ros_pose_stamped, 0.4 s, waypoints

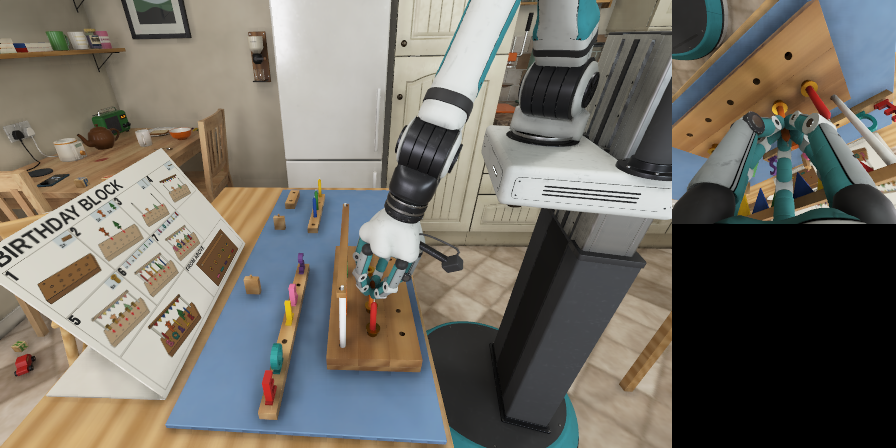R 370 406 99, 25 6 -97, 94 22 25, 7, tips 0 -11 146, 11 -4 147, 7 10 146, -6 9 147, -10 -3 147. Base. Camera 311 825 473, 25 -83 -51, -96 -27 -2
pose: {position: {x: 0.3702, y: 0.4059, z: 0.0986}, orientation: {x: 0.616, y: 0.777, z: 0.101, w: 0.078}}
gripper: {position: 0.0068}
thumb: {thumb_x: 0.0000, thumb_y: -0.0110, thumb_z: 0.1464}
index: {index_x: 0.0110, index_y: -0.0035, index_z: 0.1468}
middle: {middle_x: 0.0073, middle_y: 0.0096, middle_z: 0.1463}
ring: {ring_x: -0.0061, ring_y: 0.0093, ring_z: 0.1466}
little: {little_x: -0.0099, little_y: -0.0033, little_z: 0.1469}
base: {forward: 0.0000, left: 0.0000, turn_left: 0.000}

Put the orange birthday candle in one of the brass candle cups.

pose: {position: {x: 0.3698, y: 0.4050, z: 0.0965}, orientation: {x: 0.616, y: 0.777, z: 0.101, w: 0.078}}
gripper: {position: 0.0086}
thumb: {thumb_x: 0.0000, thumb_y: -0.0119, thumb_z: 0.1463}
index: {index_x: 0.0112, index_y: -0.0035, index_z: 0.1471}
middle: {middle_x: 0.0073, middle_y: 0.0102, middle_z: 0.1466}
ring: {ring_x: -0.0062, ring_y: 0.0097, ring_z: 0.1466}
little: {little_x: -0.0111, little_y: -0.0033, little_z: 0.1470}
